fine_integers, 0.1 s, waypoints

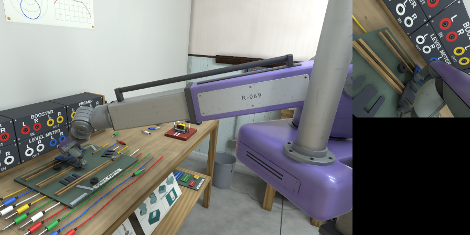R 498 612 25, 17 -19 -97, 74 67 -1, 30, tips 15 11 122, 16 79 123, 6 34 82, -8 30 74, -17 31 66. Base. Camera -312 568 466, 87 -37 -32, -38 -92 5
49793,61249,2489,11801,26526,-1621,3009,1484,1137,12228,1559,7851,12309,646,3440,8181,-835,3042,7411,-1707,3096,6570,0,0,0

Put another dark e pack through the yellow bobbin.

49864,61271,3385,11802,26511,-1564,1423,1541,1966,12123,1623,6738,12200,644,3290,7889,-841,2969,7095,-1634,3024,6273,-4,49,-6
